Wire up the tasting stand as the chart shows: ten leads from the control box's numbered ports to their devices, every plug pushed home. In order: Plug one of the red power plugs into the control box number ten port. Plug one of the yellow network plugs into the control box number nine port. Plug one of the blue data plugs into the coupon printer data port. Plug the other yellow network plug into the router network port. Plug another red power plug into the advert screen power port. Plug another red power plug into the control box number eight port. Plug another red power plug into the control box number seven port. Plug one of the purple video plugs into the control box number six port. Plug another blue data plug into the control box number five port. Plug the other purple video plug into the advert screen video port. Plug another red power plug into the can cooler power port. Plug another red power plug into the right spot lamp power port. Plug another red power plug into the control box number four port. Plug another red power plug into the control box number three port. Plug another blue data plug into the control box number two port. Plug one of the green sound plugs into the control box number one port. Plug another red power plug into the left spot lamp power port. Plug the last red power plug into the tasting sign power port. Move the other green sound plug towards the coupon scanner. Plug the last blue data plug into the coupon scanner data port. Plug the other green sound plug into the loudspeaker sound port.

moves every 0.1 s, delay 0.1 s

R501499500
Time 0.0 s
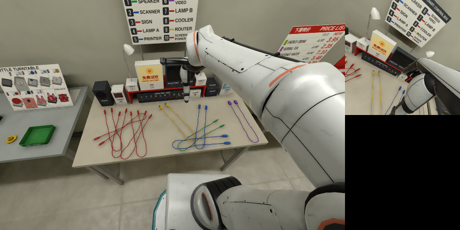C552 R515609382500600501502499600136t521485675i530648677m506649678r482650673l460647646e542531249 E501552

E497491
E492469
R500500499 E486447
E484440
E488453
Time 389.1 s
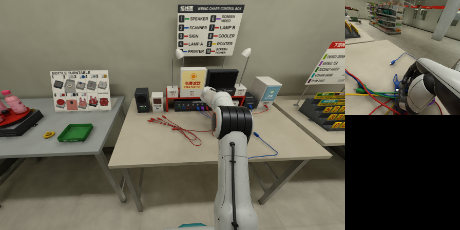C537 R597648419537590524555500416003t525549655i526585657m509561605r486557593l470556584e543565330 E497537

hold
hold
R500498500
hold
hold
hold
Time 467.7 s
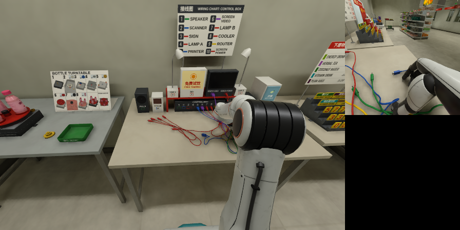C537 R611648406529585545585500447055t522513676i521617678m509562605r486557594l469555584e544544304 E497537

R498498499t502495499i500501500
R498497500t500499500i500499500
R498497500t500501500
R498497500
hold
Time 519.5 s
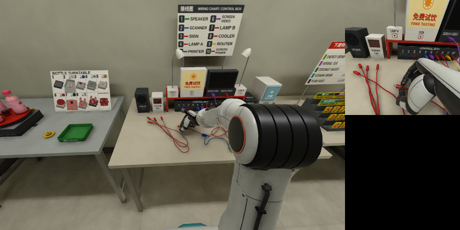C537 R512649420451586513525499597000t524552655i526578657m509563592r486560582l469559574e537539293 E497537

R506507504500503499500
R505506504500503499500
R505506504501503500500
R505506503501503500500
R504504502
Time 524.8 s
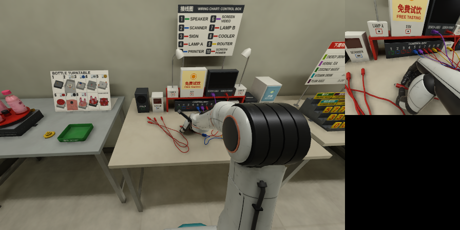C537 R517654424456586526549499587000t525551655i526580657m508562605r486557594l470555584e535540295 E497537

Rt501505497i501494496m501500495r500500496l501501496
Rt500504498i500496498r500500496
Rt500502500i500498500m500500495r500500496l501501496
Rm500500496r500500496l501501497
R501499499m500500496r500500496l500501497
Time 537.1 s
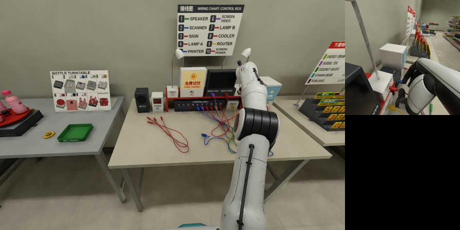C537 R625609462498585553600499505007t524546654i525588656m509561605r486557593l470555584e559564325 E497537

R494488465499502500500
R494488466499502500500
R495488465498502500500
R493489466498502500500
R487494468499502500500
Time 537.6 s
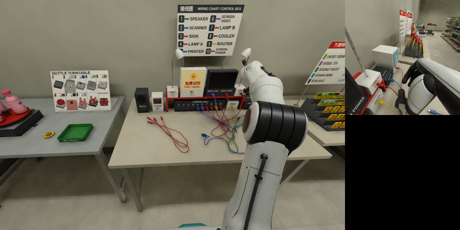C537 R623603444500585553600499502008t524545654i525588656m509562605r486557593l470555585e554549309 E497537

R480499471499502500500
R476502473
R475503473498501500500
R476502473
R476502473499501501500
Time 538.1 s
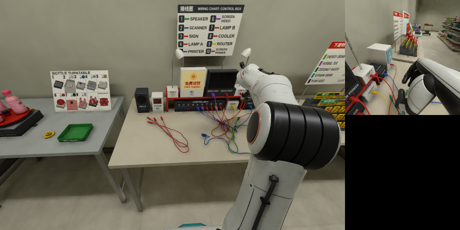C537 R613603428502585553600498499008t524545654i525588656m509562605r486557593l470555585e546540294 E497537

R476502473499501501500
R476503474499501500500
R470507480499500500500
R465511487499498501500
R463513491499497501500
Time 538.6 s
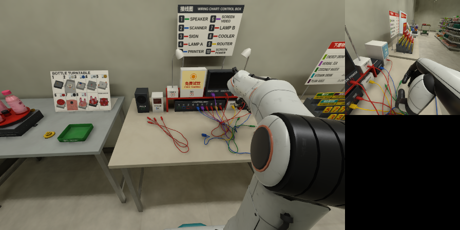C537 R601605416503585553600498498008t524545654i525588656m509562605r486557593l470555585e540536280 E497537

R462513491499496500500
R462514490499496500500
R465513490499497501500
R478508494
hold
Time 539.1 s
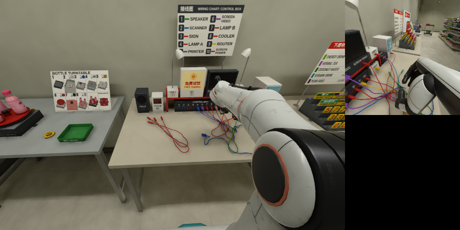C537 R580613410500585553600498503008t524545654i525588656m509562605r486557593l470555585e537535272 E497537

hold
hold
hold
hold
hold
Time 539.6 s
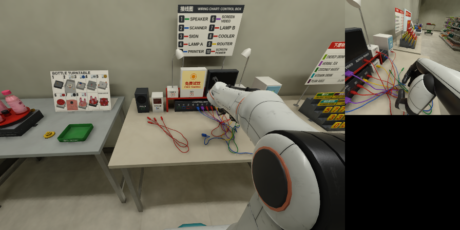C537 R578613409499585552600499504008t524545654i525588656m509562605r486557593l470555585e537535272 E497537

R501500500
hold
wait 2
R484503505499497500500t500498500i500501500
R468507511499495500500
R456511515499494500500i500501500
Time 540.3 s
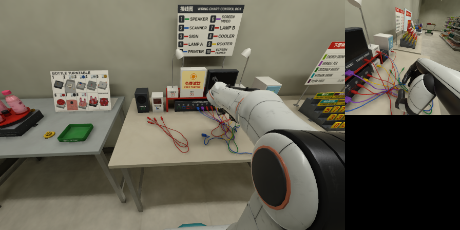C537 R575614411498586552600499506009t524545654i525589656m509562605r486557593l470555585e537535273 E497537

R450513517498494501500
R448513518498495501500
R447513518499495501500
R447513518499495501500
R448513517500495501500
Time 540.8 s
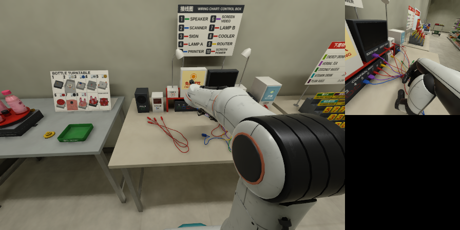C537 R549621420493587549599499515011t524543654i525589656m509562606r486557593l470555585e534536282 E497537

R448513517500496501500
R447513517500496501500
R448513518501496500500
R448513518
R448513517501497501500
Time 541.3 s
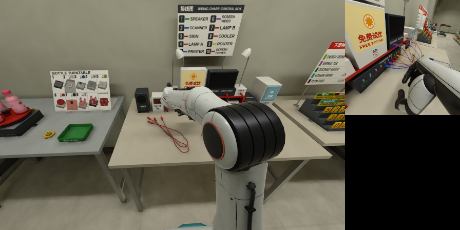C537 R520628430490587548598499522011t524543654i525589656m509562606r486557593l470555585e526541296 E497537

R448513517502497502500
R449513517503498502500
R448514517503498501500
R452517517503499501500
R457521516
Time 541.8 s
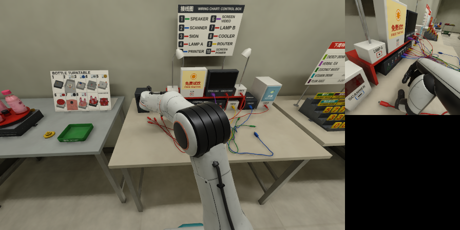C537 R491636440488586550597499525011t524543654i525589656m509562606r486557593l470555585e513551309 E497537

R473526513501500501500
R489526509500501500500
R499516505
hold
R502498499
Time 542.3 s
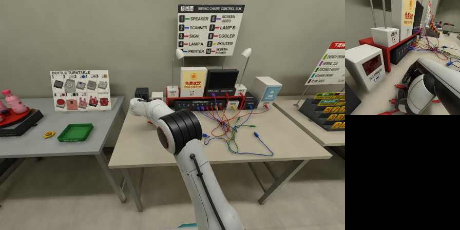C537 R477648446489585551597499523011t524543654i525589656m509562606r486557593l470555585e503562319 E497537

hold
hold
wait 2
R502498499
hold
hold
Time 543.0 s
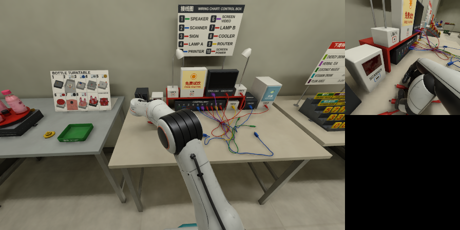C537 R478648446489585551597499524011t524543654i525589656m509562606r486557593l470555585e504562319 E497537

hold
R502499500500499500500
R504500501501498500500
R506500501501498501500
R506500501500498501500
R506501501500498500500
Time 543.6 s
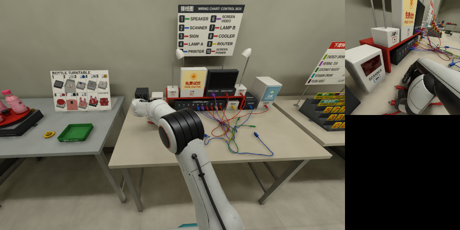C537 R479648447488585551597499525011t524543654i525589656m509562606r486557593l470555585e505561318 E497537

R506501501500498500500
R505501501500498500500
R505501501
R504502501
R504502500
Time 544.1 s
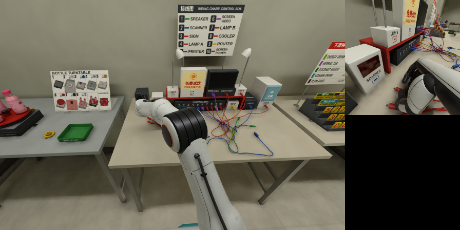C537 R481650448485585551596499529011t524543654i525589656m509562606r486557593l470555585e507560318 E497537

R505501500
R506500501
R506500501
R505501501
R505500501
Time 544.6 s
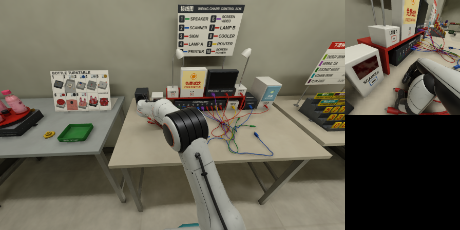C537 R484651449486585550596499529011t524543654i525589656m509562606r486557593l470555585e507560319 E497537

R506500501
R505501500
R503502500
R501503499
R501504499
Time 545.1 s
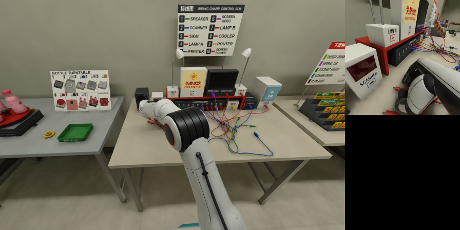C537 R485652449485585551596499529011t524543654i525589656m509562606r486557593l470555585e508560319 E497537

R501503499
hold
R501499499
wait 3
Rt500500501
hold
Rt500505500i500497500
Ri500495500
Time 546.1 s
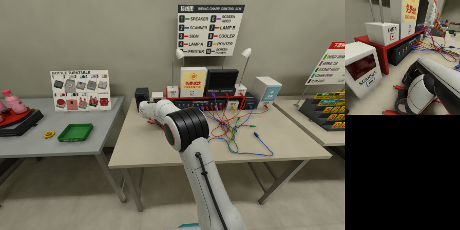C537 R485653449485585551596499529011t525543655i525589656m509562606r486557593l470555585e508560320 E497537

R501500500
Rt499503500i500495500
Ri501495500
Ri501495500
Rt500503500i501495500
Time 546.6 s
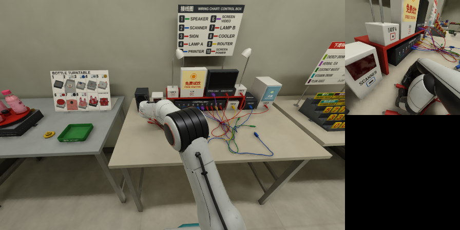C537 R485653449485585551596499529002t525549654i525583657m509562605r486557593l470555585e508561320 E497537

Rt500503500i500495500
Rt500499500i500499500
Rt500502499i500497498m500500498r500500498l501500498
R501500499t500505497i501495496m500499495r500500496l501501496
Rt500507497i501494496r500500496
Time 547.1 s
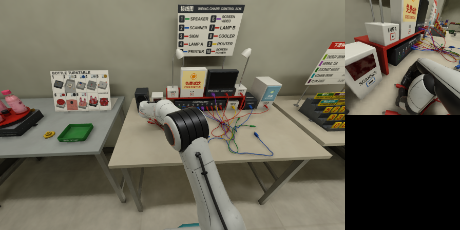C537 R485653449485585551596499529000t525550654i526579657m509562605r486557593l470555584e508561320 E497537

Rt500508497i501493497m500500495r500500496l501501496
Rt500505498i501495498m500500495r500500496l501501497
Rt500503500i500498500r500501496l501501497
Rm500500496r500501496l500501497
Rm500500496r500501496l500500497
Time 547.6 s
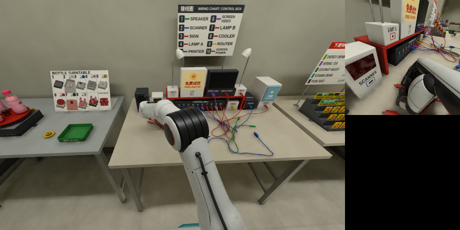C537 R485653449485585551596499529000t525551654i526578656m509561597r486557586l470557578e508560320 E497537

Ri501496498m500501496l500501497
Rt500504498m500501497r499501497l500501497
Rt500505498i501495497m500501497
Rt501506497i501494497m500501497r499502498l500501498
Rt501507497m500502498
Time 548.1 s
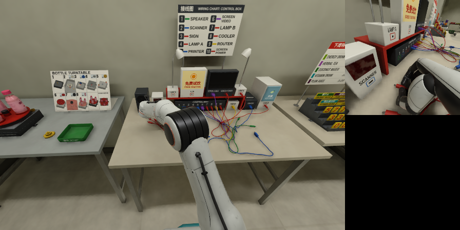C537 R485653449485585551596499529000t525551654i526579656m509562591r486559581l469559574e508560320 E497537

Rr500502498
Rt501505498
Rt501506498i501494497
R501496499501500500500
R502485499502500501500
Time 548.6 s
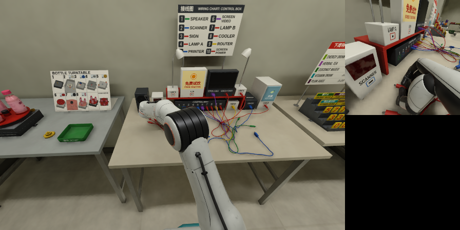C537 R485653449486585551596499529000t525551654i526578656m509564589r486561579l469559572e508560320 E497537

R506473499503501501500t500504498i501496498m500500499
R519465499504502499500t500503499
R533466499503503497500t500502499i500498499m500500501r500500501l500500501
R545474499502505496500i500497499m500499502l501499502
R551483500501507494500t501504498l501499501
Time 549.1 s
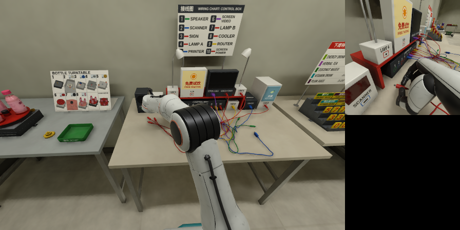C537 R494640449488582555596496526000t524551654i526579656m509564589r486561580l469559572e512555315 E497537

R554491500500508493500i501496498l501500500
R555498500499508493500t501505498i501495497m500501499r499501499
R555506500498508493500t501506498i501494497l500501499
R553512503498508493500
R548517510499508493500t501506498i501494497
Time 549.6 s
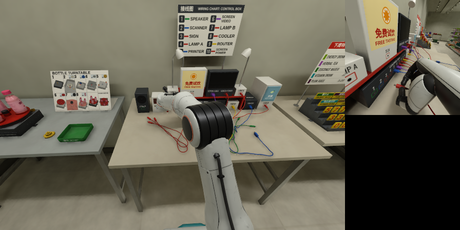C537 R526637450507584554598484512000t525551654i526578656m509564589r485561580l469560573e519553315 E497537

R539517519500507494500t501507497i502493496r500500499
R523515525501505496500
R507510524502502497500i501493497
R500504514
hold
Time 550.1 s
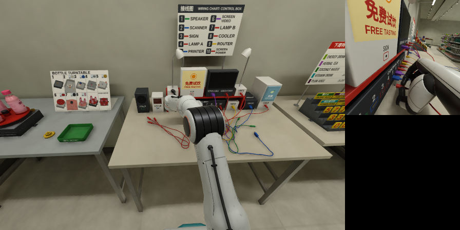C537 R540644460517583553597477504000t525552654i527578656m509564589r485561579l469560572e521563327 E497537

hold
R500500499t500505499i501495498m500500499
Rt500503499i500497499m500500501
Rm500499502r500500501l501499501
R500500500r500499502l501499502
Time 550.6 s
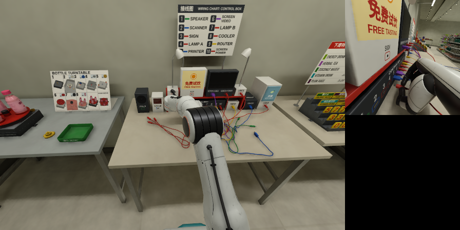C537 R540644461518582554597476504000t524551655i526579657m509564589r485561579l469560572e521564328 E497537

Ri501496498m500499502
hold
R500499499
hold
Rm500500501r500500501
R501499502501501501500t501506498i501494497m500501500r500501500
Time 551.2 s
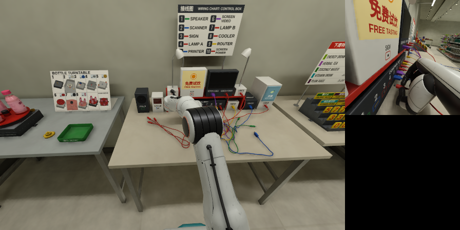C537 R540645461518582554597476504000t524551655i526579657m509563592r486560582l469559574e520564328 E497537

R501498507502503501500m500501499r500501499l500500499
R501498508t501507497i501493496m500501498r500501498
R500498506m500500498
R500499504t501508497i501492496m500500498r500501498l501501499
R500499503t501507497i501493497
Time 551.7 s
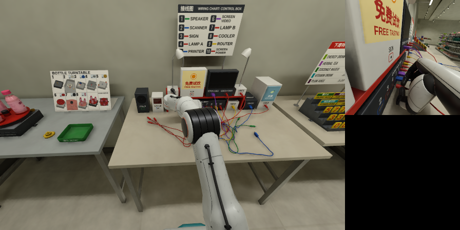C537 R540644464519582555597477501000t524552655i526578657m509564590r486561581l469559573e520567331 E497537

R500498503
R501498503
R501499503
Rt502508496i502492496
Rt503510496i502491495
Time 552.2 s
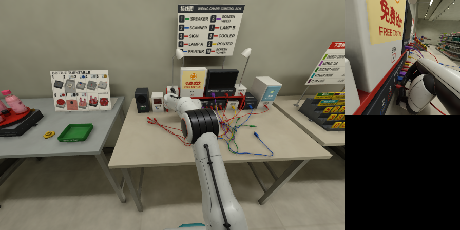C537 R540644466519582555597477501000t524552655i526578657m509564589r486561580l469560572e520569332 E497537

Rt503511495i502489494
Rt503513494i502488493
R500499502500501500500t504520490i504481489m500500501r499500500
R500498504t505524487i505478486
R499497506
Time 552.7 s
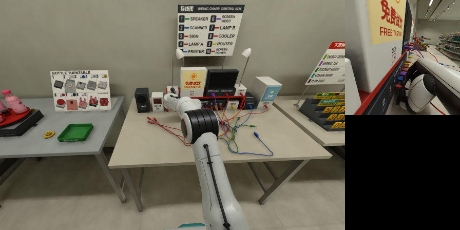C537 R540644466519582555597477500000t524552655i526578657m509564589r486561580l469560572e520569332 E497537

R499496508501501500500m500500499
R499496510
R500497511t505524487i505477485
R500497508
hold
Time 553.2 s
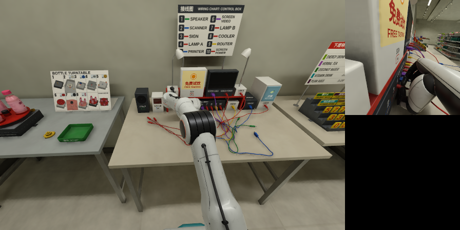C537 R539644469520581554597477499000t522552654i526578657m509564589r485561580l469560572e519572335 E497537

hold
R500498502500500500500t506521489i505479486
R500499498t503510496i502490495
Rt500499500i500501500l500500501
Rl500500501
Rt500498500i500502500l501500500
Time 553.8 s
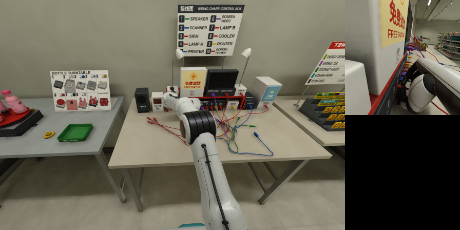C537 R539644468520581555597477498000t521552654i526579657m509564589r485561580l469560573e519572334 E497537

R501500499t500497500i500502500l501500500
Rt500495500i500504500
Rt501493500i498510499m500498507r500497506l501498505
Rt503496500i499508499m500499508r500499506l500499505
Ri499504499m500499508r500499506l500498505
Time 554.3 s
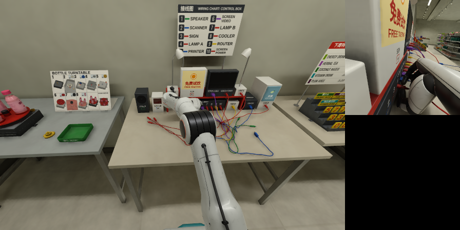C537 R539644468520581555597477498006t521547654i525585657m509563590r485560581l469559574e519572334 E497537

Ri500501500m499500509r500500505l500500504
Rm499500508r500499503l502497505
Rm500500503r500500503l502498504
R501498499m500500503r500500503l501499504
Ri500499500r500500503
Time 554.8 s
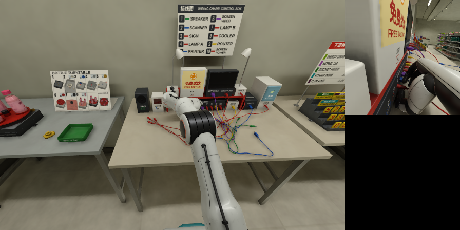C537 R539644468520581555597477498010t524545654i525589656m509562603r485559590l470555582e519572334 E497537

Rr500499502
hold
Rr500499501
R500496496t501499500i500501500r500499501
R499491491
R500486486500499504500
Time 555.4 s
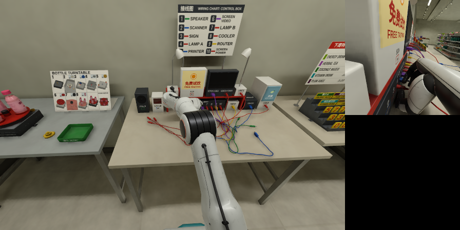C537 R539643467520581554597477498009t524545654i525589656m509561605r486558593l469556585e519571333 E497537

R503486482499498510500
R506487479499496514500
R507488477498495516500
R501485476498495513500
R489481476499495506500
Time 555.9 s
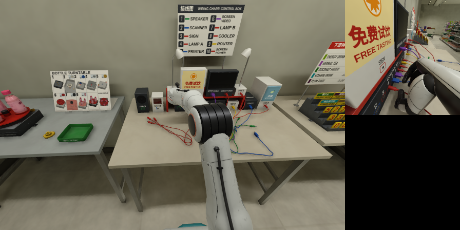C537 R540638458502584554600495504011t525544654i525590657m509562605r486557594l469556585e525557322 E497537

R473483475499492501500
R457491475498488499500
R447499476498486499500
R445503477498485500500
R444504480498484500500
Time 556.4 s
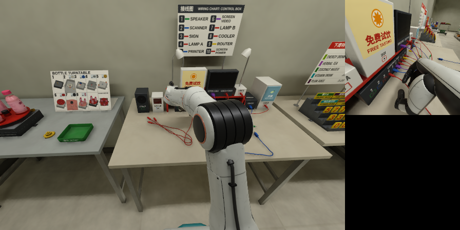C537 R522632445489585551598499522011t525544654i525590657m509562605r486557594l469556585e524547307 E497537

R443504485499484500500
R441505490499484500500
R442506497500485501500
R441506503501485502500
R441507508502486502500
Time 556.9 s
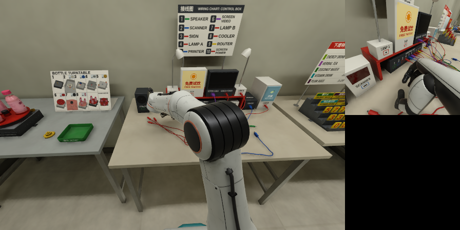C537 R490635438476586545588499548011t525544654i525590657m509562605r486557594l469556585e519545303 E497537

R442508511502486502500
R444512513502487502500
R455518513501490501500
R472525511500493500500
R488522508
